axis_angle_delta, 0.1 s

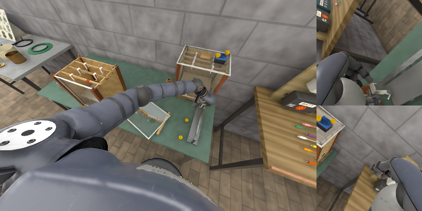R 496 -355 1274, 0 0 -100, 100 0 0, 96, tips 15 -12 123, 21 106 124, 4 106 125, -13 107 122, -28 104 102. L 615 -126 815, 30 0 -95, -2 100 0, 15, tips 16 -25 125, 15 -66 126, 7 -43 75, -10 -40 66, -21 -39 60. Base. Head 21 56. Camera 116 25 1419, 52 20 -83, 36 -93 0

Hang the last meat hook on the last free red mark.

right position: 0.0 0.0 0.0; thumb: 0.0 0.0 0.0
left position: 0.0 -0.1 -0.5; rotation: 0.14 0.04 0.99 0.2; gripper: 0.8; thumb: -0.1 -0.5 0.0; index: 0.0 0.6 0.0; middle: 0.0 0.0 0.0; ring: 0.0 0.0 -0.1; little: 0.0 0.0 0.0
base: 0.0 0.0 0.0
head: -0.1 0.0
